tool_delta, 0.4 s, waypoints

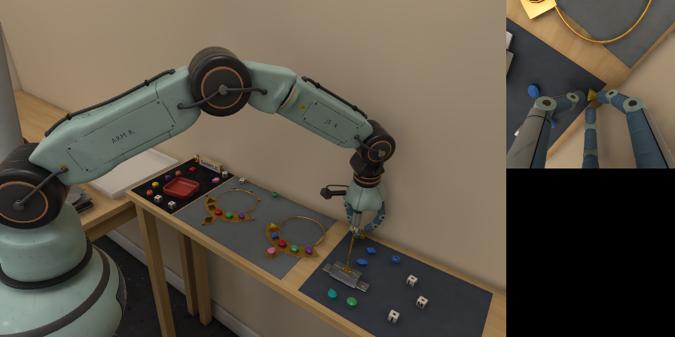R 270 571 686, 8 99 10, 53 -12 84, 21, tips 0 -19 147, 16 9 147, -16 9 147. Camera 608, 0 50 86, 100 0 0

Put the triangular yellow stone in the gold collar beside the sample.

R500496518500500500492t500502499i497499499m503498499
